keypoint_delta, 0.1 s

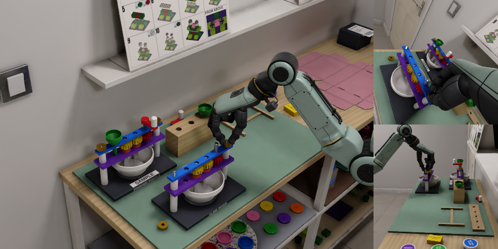R 135 821 1117, 0 100 0, -97 0 24, 7, tips 19 43 149, 31 67 149, 9 72 150, -13 48 80. Base. Camera 1000, 1 57 82, 100 -3 0

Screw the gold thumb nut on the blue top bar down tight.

R501507502495500493511500506t500500500i500501500m499498500r500500500
